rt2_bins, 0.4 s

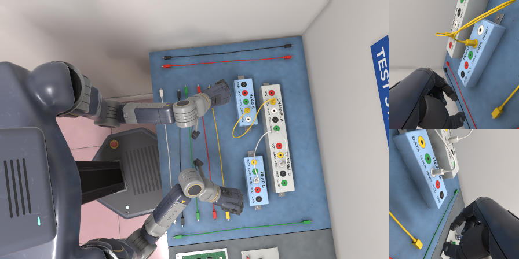R 439 -208 920, -1 -63 -77, 100 -6 4, 11, tips 16 28 125, 16 66 126, 7 43 74, -10 40 66, -21 39 60. L 488 213 926, 12 60 -80, -98 19 0, 11, tips 15 -29 124, 15 -66 125, 6 -43 74, -10 -40 66, -21 -40 59. Base. Camera 349 -27 2012, 2 11 -99, 97 -23 0

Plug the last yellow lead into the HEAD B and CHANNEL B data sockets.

0 121 110 103 85 137 119 224 128 128 128 128 128 128 128 128 128 128 128 128 128 128 128 118 133 99 178 120 144 225 128 128 128 128 128 128 128 128 128 128 128 128 128 128 128 128 128 128
